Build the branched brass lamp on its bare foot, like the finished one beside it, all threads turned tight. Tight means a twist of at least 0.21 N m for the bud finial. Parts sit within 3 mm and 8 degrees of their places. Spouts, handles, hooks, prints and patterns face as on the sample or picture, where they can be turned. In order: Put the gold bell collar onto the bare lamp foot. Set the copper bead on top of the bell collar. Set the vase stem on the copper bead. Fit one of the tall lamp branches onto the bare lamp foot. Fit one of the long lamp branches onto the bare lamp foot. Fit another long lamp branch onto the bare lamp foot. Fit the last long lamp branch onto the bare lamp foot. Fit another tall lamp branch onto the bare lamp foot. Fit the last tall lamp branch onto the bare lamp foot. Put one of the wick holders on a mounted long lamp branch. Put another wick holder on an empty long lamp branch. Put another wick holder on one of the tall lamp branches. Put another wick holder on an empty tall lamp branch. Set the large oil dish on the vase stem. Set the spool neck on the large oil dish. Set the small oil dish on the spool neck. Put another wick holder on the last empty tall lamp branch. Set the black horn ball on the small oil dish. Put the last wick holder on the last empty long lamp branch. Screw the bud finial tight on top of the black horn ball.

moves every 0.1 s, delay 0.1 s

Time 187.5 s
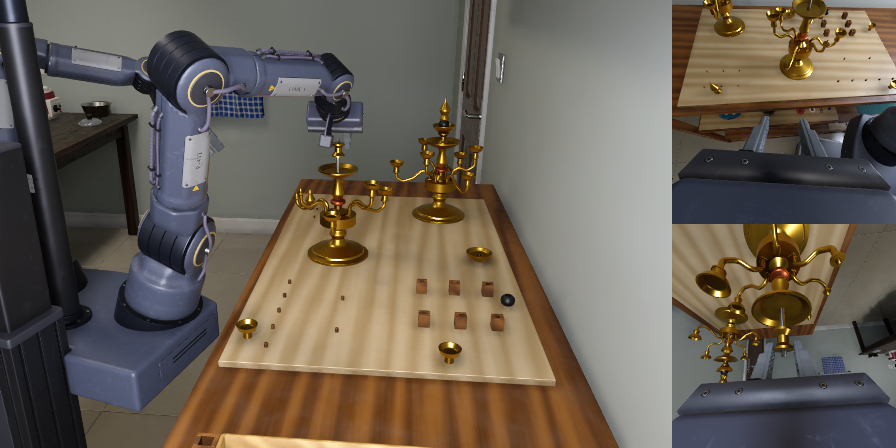C521 R499578570507571570400500510027e445525469 L427588596566573483476500403042e318527574

R499514499
R499506499
R499502499
hold
hold
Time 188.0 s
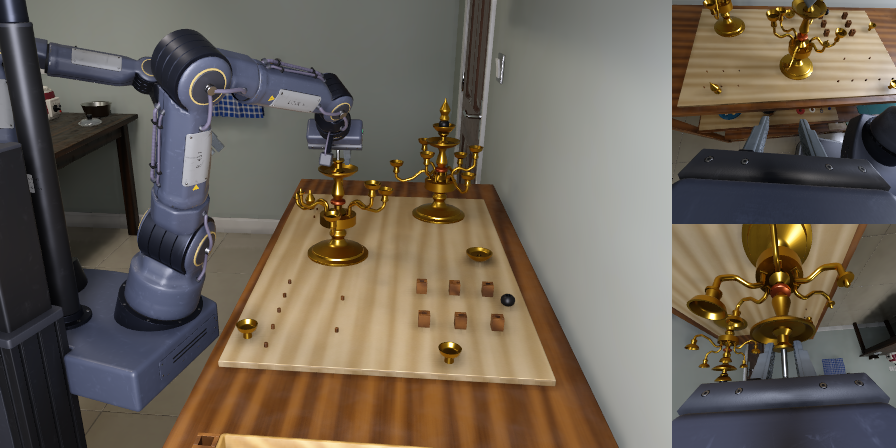C521 R499586570507571570400500510027e445525471 L427588596566573483476500403042e318527574

R499500499500500501513 L505506478500506501518
L511513457500513502500
L514517447501515502500
L513517447501515502500e517504510
L513516447501516502500
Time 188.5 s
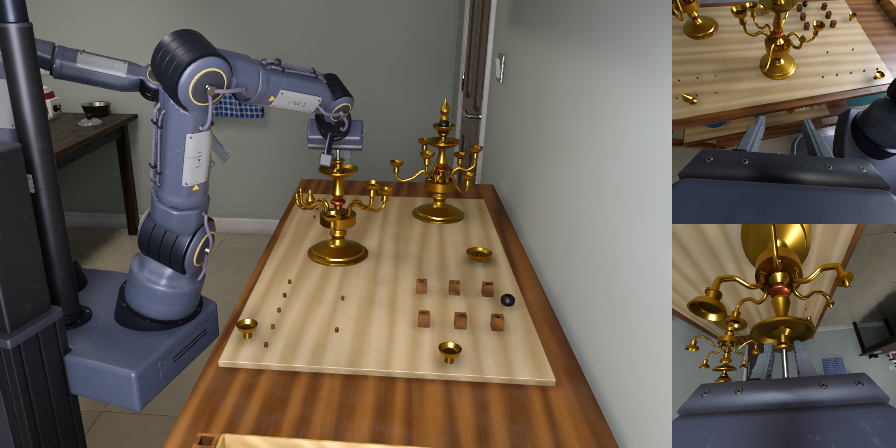C521 R499586570507571570400499510035e445525471 L431592581561575474462500408060e322528575

R499498497 L512515449502516503500
R499490487499500500500 L512516448502515503500
R501483476 L512516449502515502500
R506486469497500500500e492506483 L512516448501515501500
R510494466495499500500 L512515450501515502500
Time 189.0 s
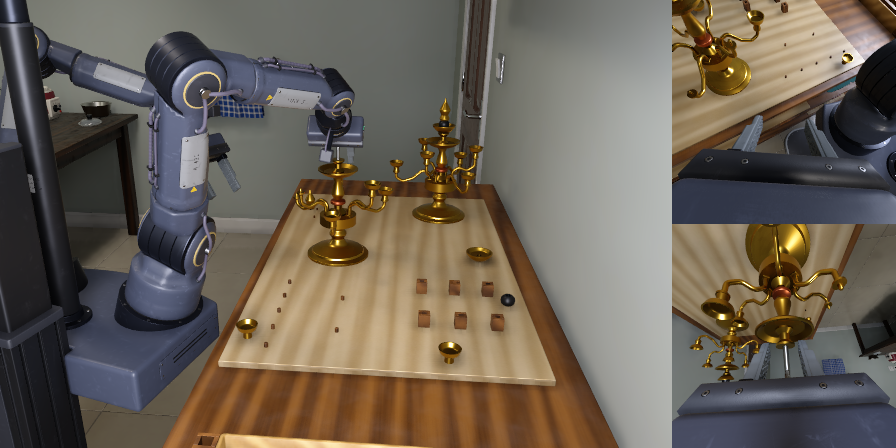C521 R499582565507571570401500510040e443526467 L438601554548578461437500423060e336529579

R514498465494499500500 L512515451502515502500
R515500464493500501500 L512516450502515501500
R515500464493500501500 L512516451502515501500e542510495
R515500464493500501500 L512515452502515501500e542512492
R516500464493500500500 L511515453502514501500e541512487
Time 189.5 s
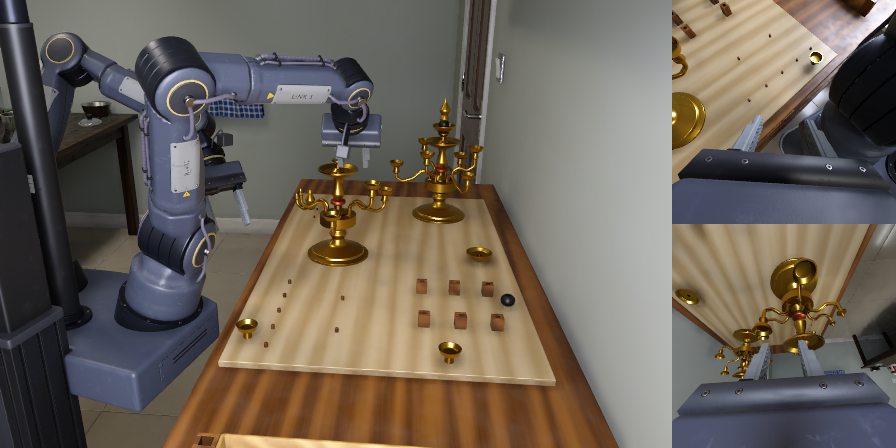C521 R507581546505579562400500509040e441527464 L446610527533581452418500443060e358534578

R498499499500500500500 L499499500500500500500
R491498515
hold
L499500499
hold
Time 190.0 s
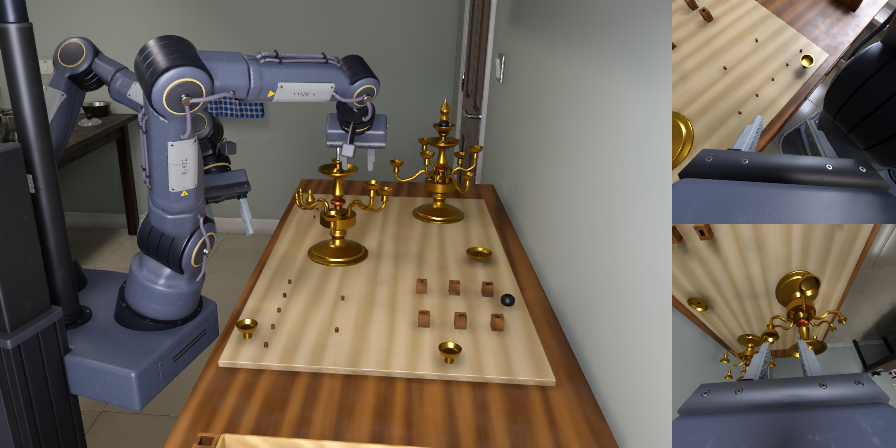C521 R509581542505580559400500509040e441527464 L447612522529582451414500448060e362535577

R499499499500500500540
R509506495498503500500 L496495514500498500500
R526518488496507500500 L494489534500494500500
R538527484494509501500 L493485548500492499500
R542529482493510501500 L491484550500492500500
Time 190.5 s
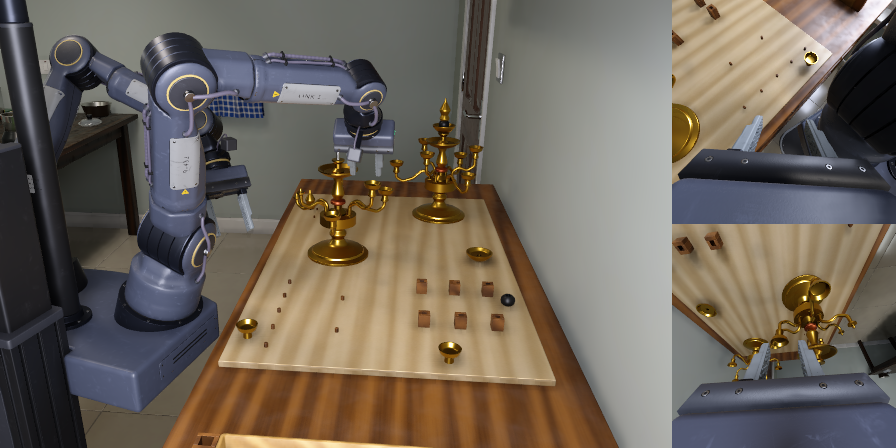C521 R514585540508582557401499514043e442525468 L447610528531582452416500445060e358534578

R542529485493511501500 L485483547500492500500
R542529491494511501500 L477482543500492500500e462494505
R541529498496511500500 L471482539500492500500e459493500
R542530503498511500500 L468482537500491500500e458491494
R542530506500511499500 L466483530501492500500e459490488
